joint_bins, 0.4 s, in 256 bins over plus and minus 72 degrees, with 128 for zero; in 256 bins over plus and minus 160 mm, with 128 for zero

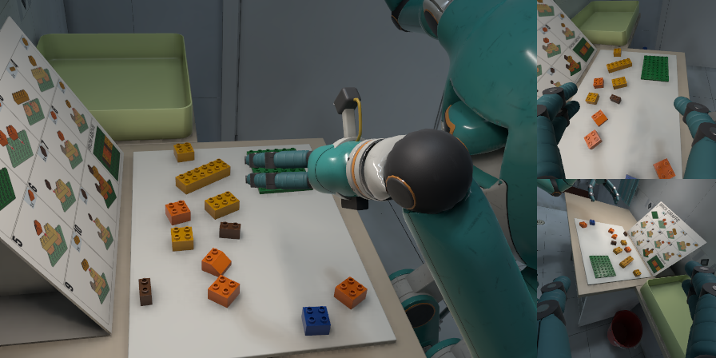R joints -5 60 87 121 -43 88 -145, 291 -392 302, 56 73 -38, 81 -40 42, 126, tips 0 -75 146, 12 74 147, -12 74 147. L joints 63 46 9 117 -83 92 -119, 482 123 202, 16 -84 -52, -99 -11 -12, 111, tips 0 65 146, 12 -63 147, -12 -63 147. Torso joints 356. Base. Camera 695 657 586, -25 -78 -58, -96 26 6

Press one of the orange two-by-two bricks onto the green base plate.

128 128 128 128 128 128 128 255 128 128 128 128 128 128 128 128 128 129 148 113 147 120 138 161 175 128 122 128 128 139 128 128 139 128 129 128 128 128
